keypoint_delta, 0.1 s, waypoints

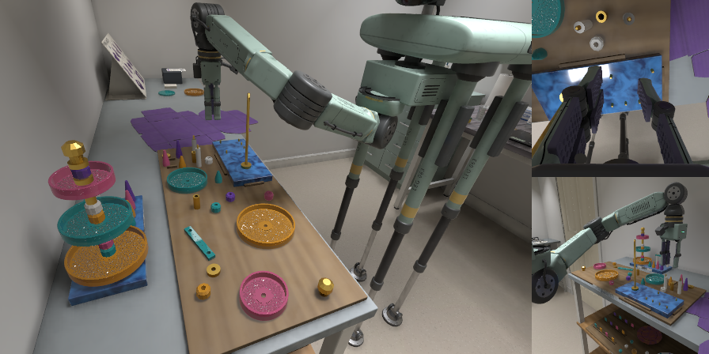R -145 279 807, 1 100 0, -23 0 97, 37. Base. Camera 450, 4 53 85, 100 -7 0

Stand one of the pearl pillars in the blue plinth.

R460530499499500504497500494 B500500500
